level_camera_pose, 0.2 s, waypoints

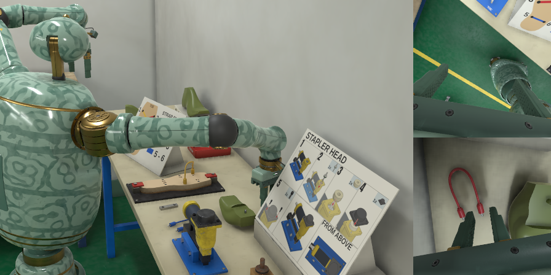R 201 812 1617, 0 100 0, -78 0 -63, 26. L -479 528 2143, 0 100 0, 66 0 -75, 110. Base. Camera 861, 0 35 94, 100 -1 0
R550703654500600500422500437026 L380632786500600500566500425110 B500500500

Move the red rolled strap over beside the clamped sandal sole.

R551708655500600500423500437026
